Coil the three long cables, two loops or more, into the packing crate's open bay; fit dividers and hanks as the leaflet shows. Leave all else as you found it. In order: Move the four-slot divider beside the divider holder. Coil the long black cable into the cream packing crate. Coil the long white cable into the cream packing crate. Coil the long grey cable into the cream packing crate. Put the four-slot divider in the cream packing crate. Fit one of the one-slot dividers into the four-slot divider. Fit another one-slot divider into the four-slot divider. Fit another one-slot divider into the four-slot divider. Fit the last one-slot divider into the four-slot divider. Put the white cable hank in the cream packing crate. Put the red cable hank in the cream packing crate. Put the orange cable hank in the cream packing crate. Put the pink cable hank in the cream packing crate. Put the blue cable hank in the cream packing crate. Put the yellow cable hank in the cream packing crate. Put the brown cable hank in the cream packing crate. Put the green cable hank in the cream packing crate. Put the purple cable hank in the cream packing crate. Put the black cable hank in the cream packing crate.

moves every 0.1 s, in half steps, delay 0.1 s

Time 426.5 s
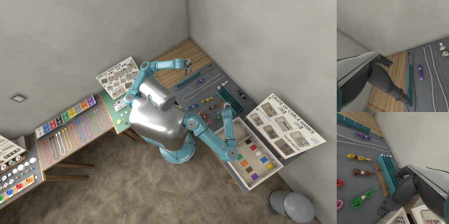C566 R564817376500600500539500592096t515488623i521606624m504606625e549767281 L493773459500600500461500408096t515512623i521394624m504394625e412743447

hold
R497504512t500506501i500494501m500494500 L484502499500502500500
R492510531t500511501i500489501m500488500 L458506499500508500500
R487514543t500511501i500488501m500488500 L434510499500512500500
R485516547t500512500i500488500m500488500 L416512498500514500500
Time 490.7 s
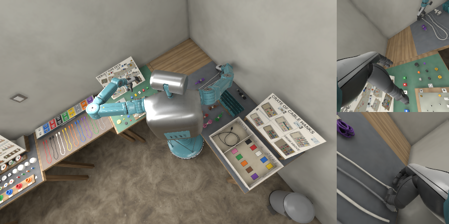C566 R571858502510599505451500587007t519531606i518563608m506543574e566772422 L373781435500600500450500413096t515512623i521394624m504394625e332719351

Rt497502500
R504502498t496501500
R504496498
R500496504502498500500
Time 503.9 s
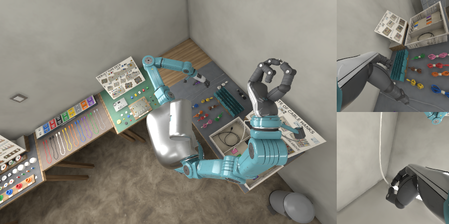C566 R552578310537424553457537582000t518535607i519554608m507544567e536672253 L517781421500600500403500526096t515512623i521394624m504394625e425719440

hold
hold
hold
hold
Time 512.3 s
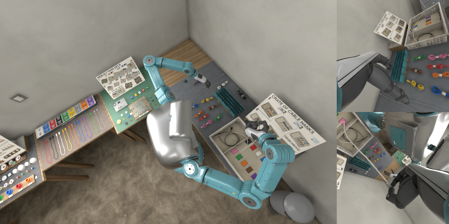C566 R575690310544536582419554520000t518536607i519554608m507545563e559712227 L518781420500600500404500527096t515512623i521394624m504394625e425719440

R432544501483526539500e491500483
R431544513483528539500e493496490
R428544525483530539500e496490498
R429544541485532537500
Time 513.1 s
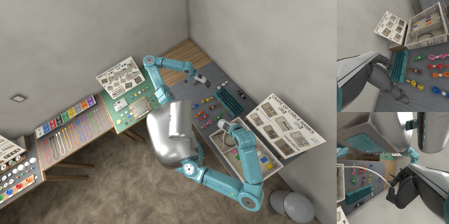C566 R546711316541577548415514550000t517536607i519554608m507545563e557708228 L518781420500600500404500527096t515512623i521394624m504394625e425719440

R489510519
Rt501504498i501496497
R502498500502500500500t500502499i500497498m500500501
Ri500498498m500499503
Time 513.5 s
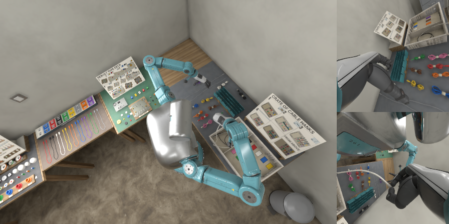C566 R540716325537584540421506561000t517536607i519554608m507545563e558706232 L518781420500600500404500527096t515512623i521394624m504394625e425719440

R500500500
R500502502m500499503
R495516534499512510500m500500502
R490534579498530522500
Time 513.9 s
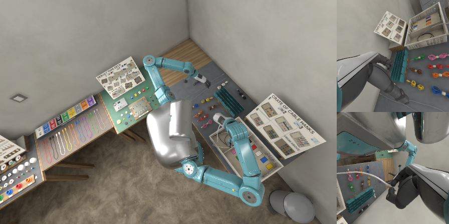C566 R540716325537583541421505561000t517535607i519554607m507544565e558706232 L518781420500600500404500527096t515512623i521394624m504394625e425719440

R498544606498538526500m500500501e511478571
R514548613502540526500i501497499e508480576
R536548608506540522500t501503498i501496498
R554546602507542520500t501504498m500500498
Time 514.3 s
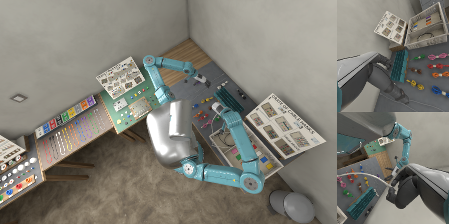C566 R540725344531590531438494578000t517535607i519554608m507544567e560702246 L518781420500600500404500527096t515512623i521394624m504394625e425719440

R569544597511542515500i501496497
R581542588513540511500t500505498i500495497m500500497
R594540575515540507500m500501498e505512544
R605538562516540505500m500501498e505516540
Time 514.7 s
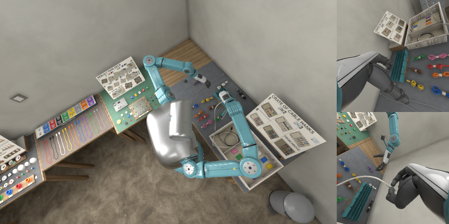C566 R551733362528592527462485591000t518535606i519554607m507544565e562704260 L518781420500600500404500527096t515512623i521394624m504394625e425719439

R616538546516540501500i501495497e506520528
R623538531514540499500e506520524
R627536515512540497500
R628536501510540495500
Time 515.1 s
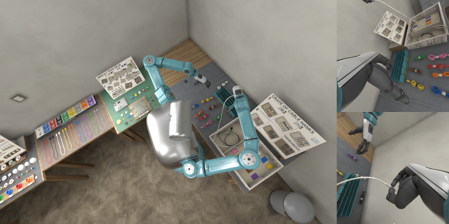C566 R577742375534590527493473596000t517535606i519554608m507545563e563707267 L518781420500600500404500527096t515512623i521394624m504394625e425719440

R629538482508540495500
R628538467506538496500
R625538449504536496500e509528489
R619540433502536498500e509522487
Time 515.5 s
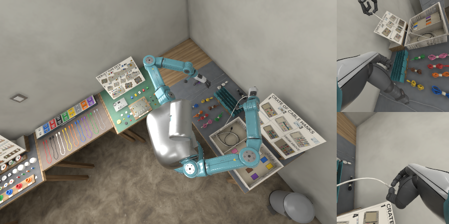C566 R604750373542588521519468593000t517535606i519554608m507545563e565714269 L518781420500600500404500527096t515512623i521394624m504394625e425719440

R610540418500536500500e508522473
R601542404498534504500e508520467
R586546389497532508500
R571546378495532512500
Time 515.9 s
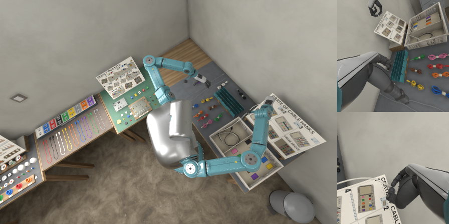C566 R628759356545589510542468585000t517535606i519554608m507545563e567719264 L518781420500600500404500527096t515512623i521394624m504394625e425719439

R553548370493530517500t501504498i501496498
R534548365493528519500e497506430
R514550363496528522500t501503499i501497499m500500501
R500550364496528526500m500500502
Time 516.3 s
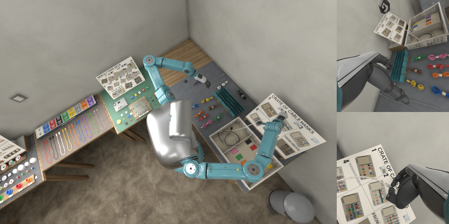C566 R639770328536593497563478574000t518535606i519554608m507545563e567722251 L518781420500600500404500527096t515512623i521394624m504394625e425719440

R482552367494528531500i500497498m500499503
R467554374495528534500e481504429
R453554381495530536500t500504498i500496497m499500500
R444554388495530538500t501505498m500501498
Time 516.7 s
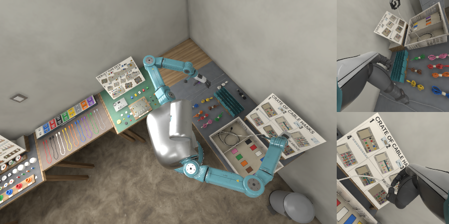C566 R636781299514598489580495560000t518535607i519554608m507544566e564724234 L518781420500600500404500527096t515512623i521394624m504394625e425719439

R432556397495530542500i501495497
R423556403495530544500
R413554414493532547500m500500499e475508454
R406552423494532549500e477508462
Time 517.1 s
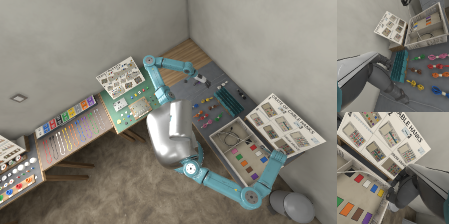C566 R621793276482597486589522540000t518535607i519554608m507545564e559727221 L518781420500600500404500527096t515512623i521394624m504394625e425719439

R399552435492534551500e480512467
R392552446490536553500e484516475
R387548464488536553500e489518483
R384542482486536553500e493516490
